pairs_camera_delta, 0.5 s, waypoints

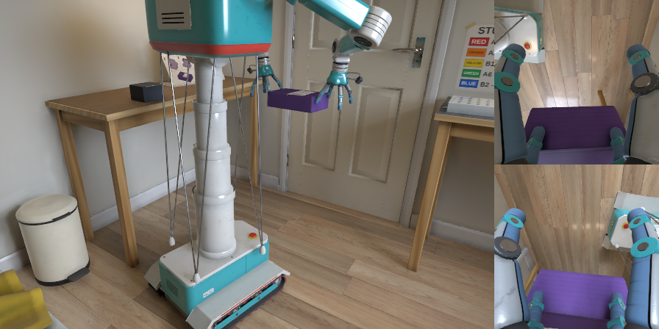R 357 -261 1380, -4 86 51, -99 2 -10, 126, tips 0 -73 123, 73 0 123, 0 74 124, -70 0 125. L 94 -341 1588, 14 94 32, -9 -31 95, 126, tips 0 73 123, 73 0 123, 0 -68 122, -72 0 123. Base. Camera 1133, 0 -92 -38

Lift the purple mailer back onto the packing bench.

R: position x=-13 y=-50 z=-8 rotation rx=+1.5 ry=-0.5 rz=+1.2 grip=-1 middle middle_x=+0 middle_y=+14 middle_z=-13 ring ring_x=-26 ring_y=+0 ring_z=-16 | L: position x=+10 y=-42 z=-30 rotation rx=-1.1 ry=+1.1 rz=-1.0 thumb thumb_x=+0 thumb_y=+0 thumb_z=-1 index index_x=-1 index_y=+0 index_z=+0 middle middle_x=+0 middle_y=-28 middle_z=-13 ring ring_x=-19 ring_y=+0 ring_z=-10 | base forward=+0 left=+0 turn_left=+0.0
